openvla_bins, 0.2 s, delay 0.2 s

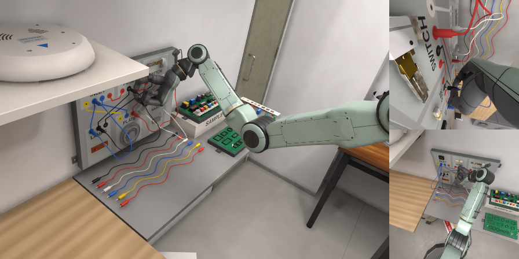R -216 -130 1046, -95 11 -28, -5 86 51, 0, tips 21 42 129, 25 66 131, 8 54 76, -13 52 68. Base. Camera 790, 13 -82 -55

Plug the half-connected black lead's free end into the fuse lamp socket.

127 127 129 128 128 128 1 128 129 127 128 127 127 128 128 128 128 128 128 128 128 128
